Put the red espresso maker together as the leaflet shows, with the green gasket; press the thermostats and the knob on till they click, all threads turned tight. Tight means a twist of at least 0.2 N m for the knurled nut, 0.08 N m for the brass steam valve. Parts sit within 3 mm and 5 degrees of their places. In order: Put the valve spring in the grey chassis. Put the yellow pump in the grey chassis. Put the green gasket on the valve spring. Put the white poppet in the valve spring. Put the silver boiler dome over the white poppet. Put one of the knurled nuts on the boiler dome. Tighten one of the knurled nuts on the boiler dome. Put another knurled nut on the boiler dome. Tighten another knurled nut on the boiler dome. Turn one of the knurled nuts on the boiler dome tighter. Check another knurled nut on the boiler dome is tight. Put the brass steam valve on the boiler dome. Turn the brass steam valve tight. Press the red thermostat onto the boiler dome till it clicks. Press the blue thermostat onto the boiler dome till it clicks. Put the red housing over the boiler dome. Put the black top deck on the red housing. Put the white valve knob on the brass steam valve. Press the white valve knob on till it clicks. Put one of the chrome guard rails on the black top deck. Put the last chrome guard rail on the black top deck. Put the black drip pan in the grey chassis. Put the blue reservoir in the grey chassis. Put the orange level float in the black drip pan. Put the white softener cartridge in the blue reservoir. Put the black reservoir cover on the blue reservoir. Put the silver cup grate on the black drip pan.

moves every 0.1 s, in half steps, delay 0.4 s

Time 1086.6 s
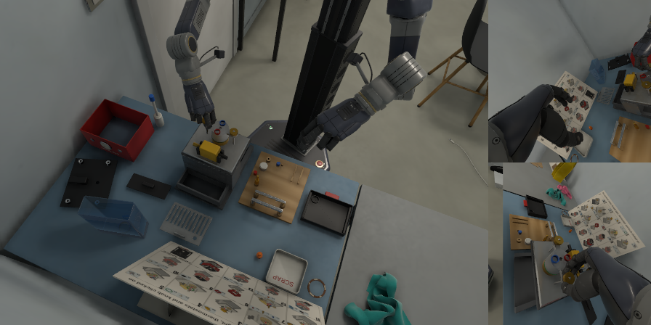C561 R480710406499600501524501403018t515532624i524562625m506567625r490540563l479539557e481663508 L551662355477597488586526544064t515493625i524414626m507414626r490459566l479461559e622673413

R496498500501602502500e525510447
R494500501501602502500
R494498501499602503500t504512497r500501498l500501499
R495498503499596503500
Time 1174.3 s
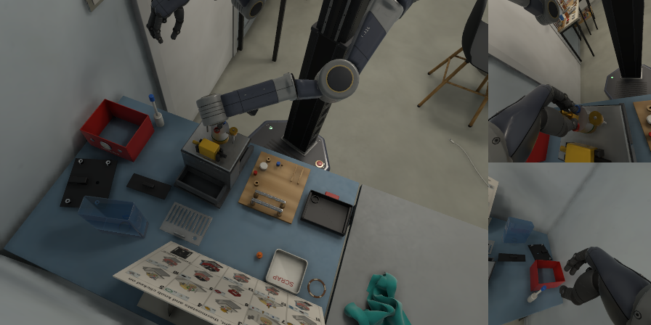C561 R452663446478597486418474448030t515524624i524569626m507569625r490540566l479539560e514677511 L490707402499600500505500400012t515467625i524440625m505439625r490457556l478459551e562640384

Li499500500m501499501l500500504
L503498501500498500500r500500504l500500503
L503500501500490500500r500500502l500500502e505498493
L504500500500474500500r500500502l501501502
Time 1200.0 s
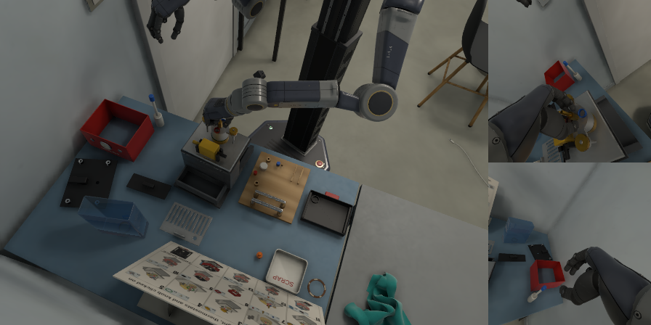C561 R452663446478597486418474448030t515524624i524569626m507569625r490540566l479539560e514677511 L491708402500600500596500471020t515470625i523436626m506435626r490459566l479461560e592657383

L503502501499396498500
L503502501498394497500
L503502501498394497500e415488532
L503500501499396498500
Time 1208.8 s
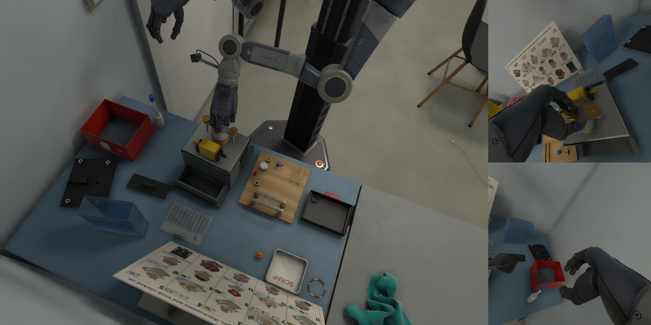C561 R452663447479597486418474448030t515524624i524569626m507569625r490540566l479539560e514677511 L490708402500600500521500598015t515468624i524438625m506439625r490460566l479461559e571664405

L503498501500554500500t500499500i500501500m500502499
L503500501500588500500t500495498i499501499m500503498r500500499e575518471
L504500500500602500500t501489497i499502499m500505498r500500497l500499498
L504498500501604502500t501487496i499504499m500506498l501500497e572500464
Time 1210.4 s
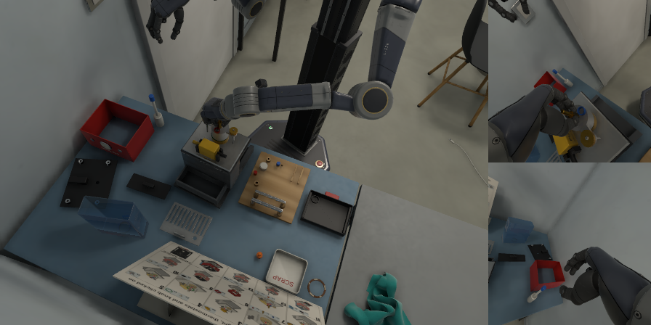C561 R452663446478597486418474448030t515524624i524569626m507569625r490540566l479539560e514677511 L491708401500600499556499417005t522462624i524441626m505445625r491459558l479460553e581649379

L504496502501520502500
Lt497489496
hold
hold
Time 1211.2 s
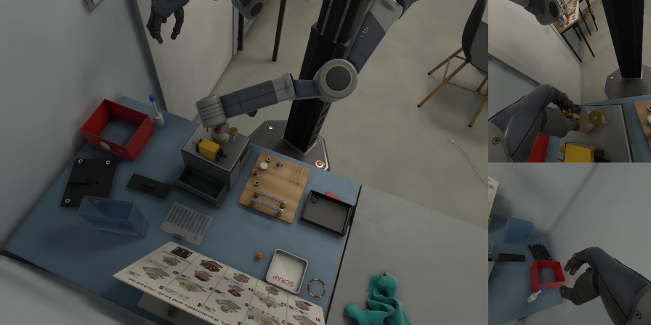C561 R452663446479597486418474448030t515524624i524569626m507569625r490540566l479539560e514677511 L490708401500600500505500400007t514464624i523441626m506445624r490457556l478458551e562641385

L504498502t500501500i500499500m500499500
Lt500501500i500498500m500498500
L504500502500498500500t500502500i499497500m500496500
L503500501499492498500t500503500i500496500m500495500
L503498501500482500500t500504500m500493500r500502502l500501502e516502488
L503498501500458500500r500501504l500501503
L504500500500432500500r500503505l501502506
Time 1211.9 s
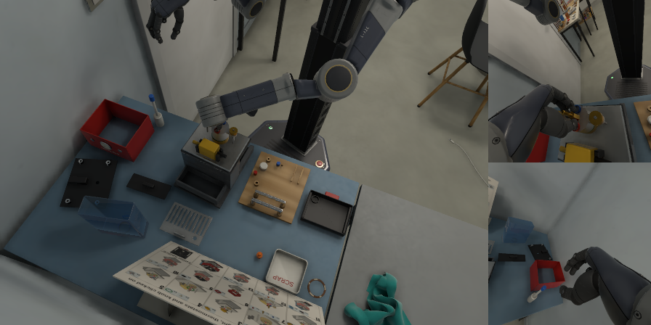C561 R452663446479597486418474448030t515524624i524569626m507569625r490540566l479539560e514677511 L490708402500600500505500400011t514467625i524439626m506443625r490457556l478458551e562641385

L504498500500420500500m500498501r500501506l500501504
L505498502498420501500e580534487
L505500502498420501500r500500504l500500502
L504500502500420500500
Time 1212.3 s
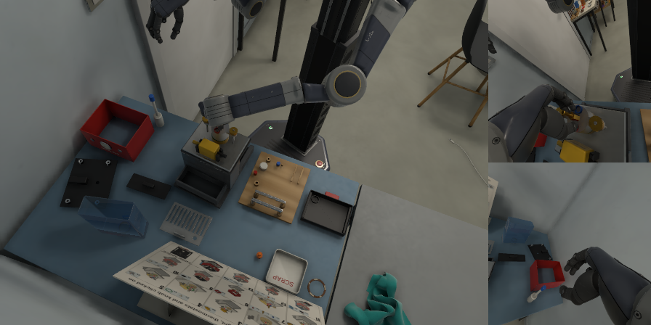C561 R451663447479597486418474448030t515524624i524569626m507569625r490540566l479539560e514677511 L490708402500600500536500407020t514471625i524436626m506437625r490459559l478460554e572645381

L502498503502420499500r500500502
L500498504501424502500l501500501
L499498503501452502500r500500501l501500501
hold
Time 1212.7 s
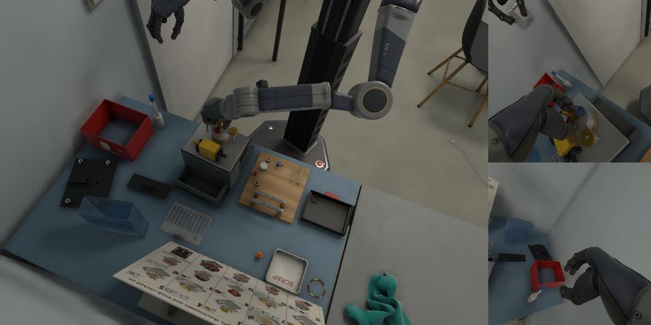C561 R452663446478597486418474448030t515524624i524569626m507569625r490540566l479539560e514677511 L491708402501600500588499452020t514471625i524436626m506436626r490460565l478460558e588652380

Ll500501501
hold
hold
hold
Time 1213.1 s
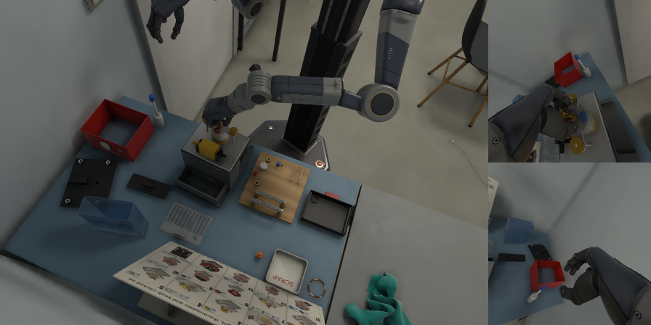C561 R452663447478597486418474448030t515524624i524569626m507569625r490540566l479539560e514677511 L491708402500600500598500479020t514471625i524436626m506436626r490460566l479460559e593657383

hold
hold
hold
hold
hold
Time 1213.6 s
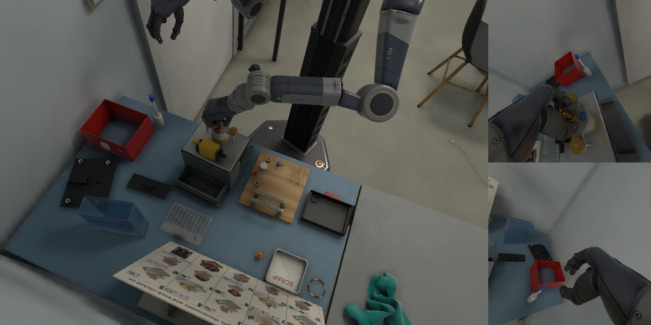C561 R452663446478597486418474448030t515524624i524569626m507569625r490540566l479539560e514677511 L491708402500600500598500479020t514471625i524436626m506436626r490460566l479461559e593657383

hold
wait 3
Lt501494500i500506500m500505500
hold
Lt500494500i500507500m500506500
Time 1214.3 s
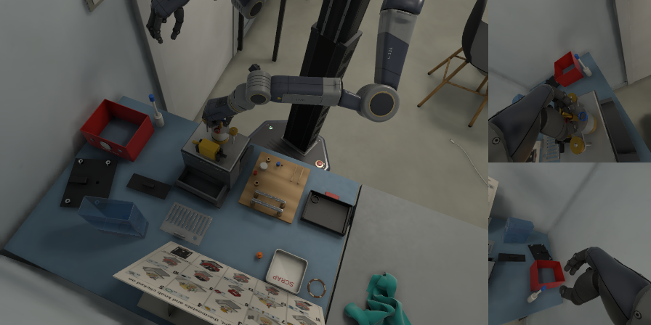C561 R452663446478597486418474448030t515524624i524569626m507569625r490540566l479539560e514677511 L491708402500600500598500479020t514471625i524436626m506436626r490460566l479461559e593657383

Lt500500499i500507500m500506500
Li500507500m500506500
Li500502499m500503499
L503500501500502500500t501488498i499505498m500503498r500500499
Lt502479494i498507496m500506496r500500497l501499498
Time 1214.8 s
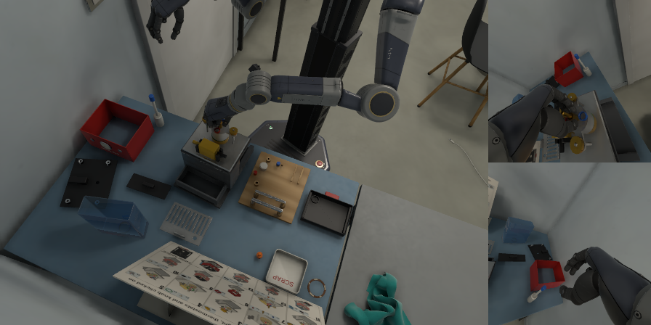C561 R452663446478597486418474448030t515524624i524569626m507569625r490540566l479539560e514677511 L491708402500600500598500479011t515467625i524442626m506441626r490460566l479461559e593657383

Lt503474491i497511495m499509495
Lm499510495r500500497l501499497
Li497511496m499512494r500500497
Lr500500497l500500498
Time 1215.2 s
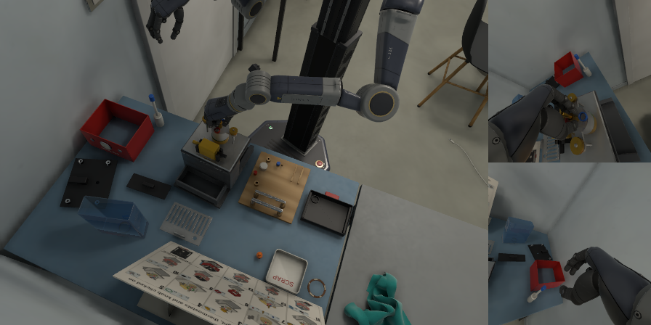C561 R452663446479597486418474448030t515524624i524569626m507569625r490540566l479539560e514677511 L491708402500600501597500478007t515466624i524445626m506444625r490460565l479461559e593657382

Lr500500497l500500498
hold
Lt504477491r500499497l500499498
hold
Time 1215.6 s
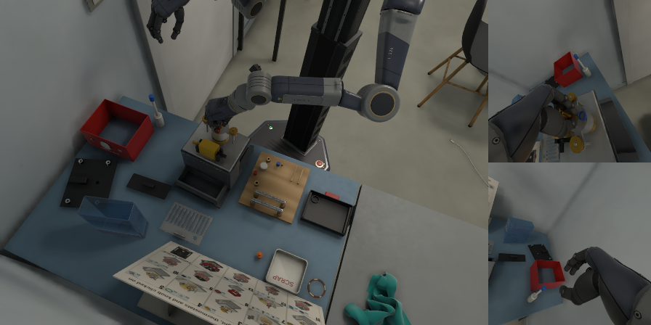C561 R452663446478597486418474448030t515524624i524569626m507569625r490540566l479539560e514677511 L491708402500600501597500478005t514465624i524446625m506443625r490460562l479460556e593657382

L500498500498504501500e496490493
L500498500498522501500r499499498l500499498
L500498500500542500500
L500498500500550500500
L501498502500552500500i497511495r500498499
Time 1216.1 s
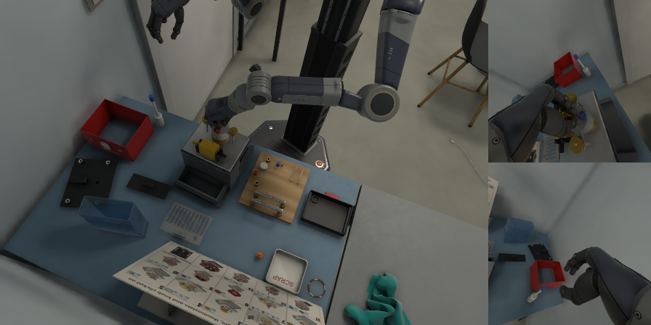C561 R452663446478597486418474448030t515524624i524569626m507569625r490540566l479539560e514677511 L491708402500600500597500476005t514465624i524446625m506444625r490459558l479459553e593656382

L501498502500552500500
L501498502500550500500t498478491m500509495
L502498503500550500500
L502498503500548500500t495479491i497514494m500507496
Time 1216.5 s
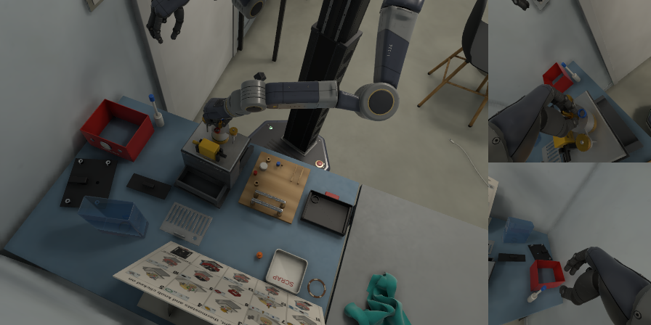C561 R452663446478597486418474448030t515524624i524569626m507569625r490540566l479539560e514677511 L491708401500600500580500440004t519464624i524445626m505446625r490458556l478458551e588651379

L502498503500530500500t493479491
hold
Lt490479491m500504497
hold
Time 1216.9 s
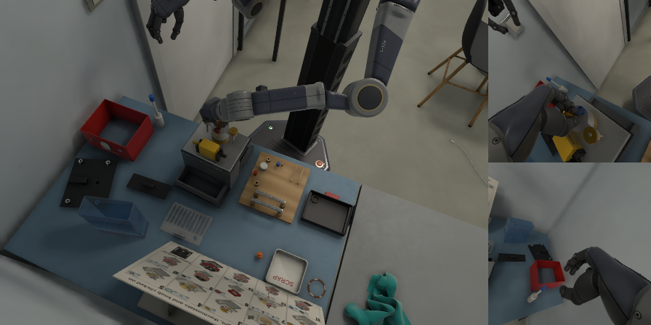C561 R452663446478597486418474448030t515524624i524569626m507569625r490540566l479539560e514677511 L491708401500600500557500418003t522463624i524444626m505448624r490457556l478458551e579648379

Lt494485495i497511496m500503498
Lt497495499i499504499m500501500
Lt500501500i500499500m500499500
Lt500502500i500498500m500498500
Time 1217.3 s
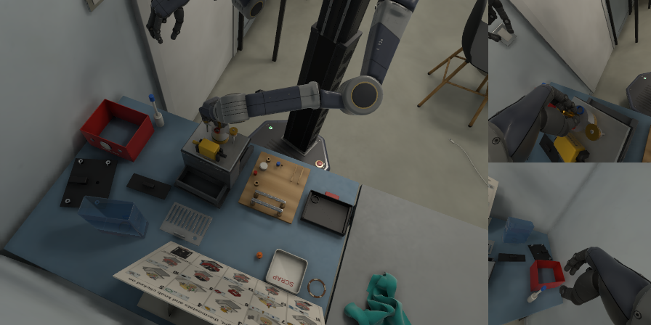C561 R452663446478597486418474448030t515524624i524569626m507569625r490540566l479539560e514677511 L491708401500600500553500415004t522464624i525443626m505447624r490457556l478458551e578647380

L504498502t499503500i500497500m500497500
L504498502500498500500t499503500i500496500m500496500
Lt496506500i499493500m501491501r500502503l501502502
Lt494505500m501491501r500503504l501502503
Lt494502500i499497500m501494501r500501504l501502506
Lr500501507l500501505
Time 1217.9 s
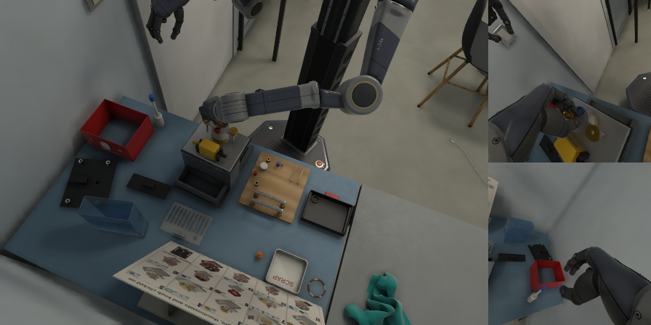C561 R452663447478597486418474448030t515524624i524569626m507569625r490540566l479539560e514677511 L491708402500600500553500415010t522467624i525440626m505444624r490457556l478458551e578647380

hold
Ll500500502
Lt499500500r500500502l500500502
hold
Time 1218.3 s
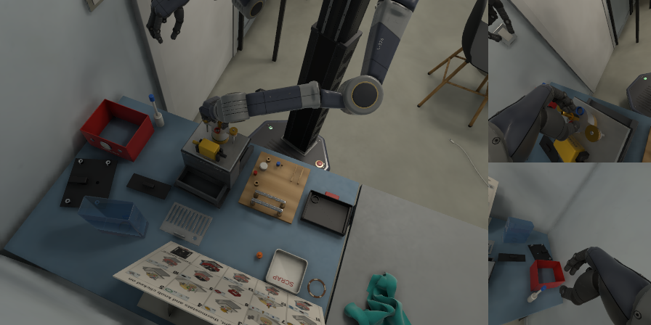C561 R452663446479597486418474448030t515524624i524569626m507569625r490540566l479539560e514677511 L491708402500600500554500416020t516471624i524435626m506436625r490459561l479461557e578647380

hold
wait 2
L503496501
L503486501
L503474501e500486488
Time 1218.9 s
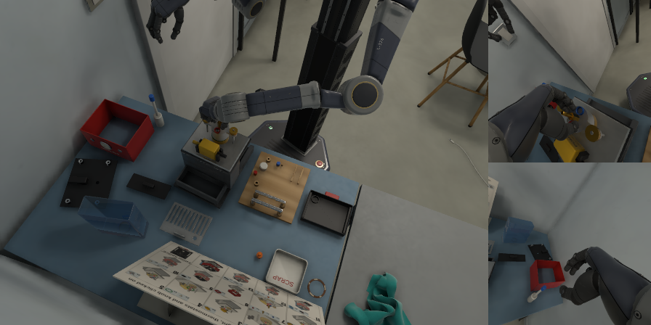C561 R452663446478597486418474448030t515524624i524569626m507569625r490540566l479539560e514677511 L491708402500600500554500416020t515471624i524436626m506436625r490460566l478461560e578647380

L503464501
L503458501
L503456501
L502458503
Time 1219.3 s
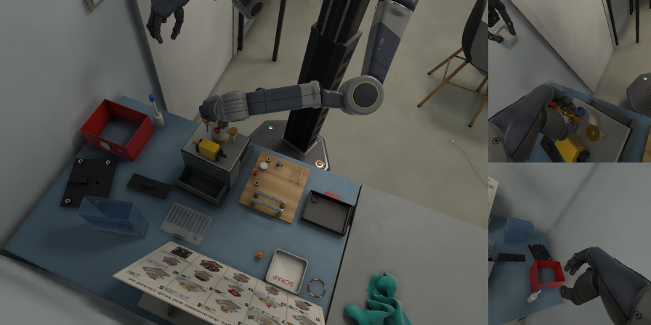C561 R452663446479597486418474448030t515524624i524569626m507569625r490540566l479539560e514677511 L491705402500600500554500416020t515471624i524436626m506436625r490460566l478461560e578646378

L502464503
L503474501
L503488501
hold
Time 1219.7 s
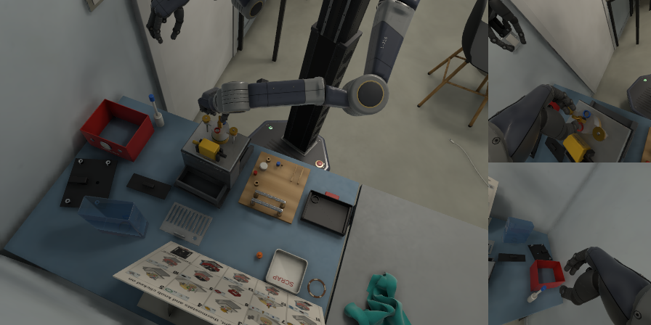C561 R452663446478597486418474448030t515524624i524569626m507569625r490540566l479539560e514677511 L491696402500600500554500416020t515471624i524436626m506436625r490460566l478461560e579643376

hold
hold
hold
L503498501
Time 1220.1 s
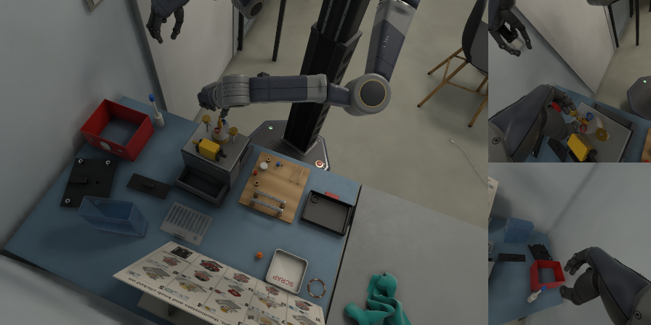C561 R452663446478597486418474448030t515524624i524569626m507569625r490540566l479539560e514677511 L491693402500600500554500416020t515471624i524436626m506436625r490460566l478461560e579642375

hold
L503496501m500499500
L510480497498498501500
L520460491501494502500e522486483
L544478477501484502500
L572518464501478502500
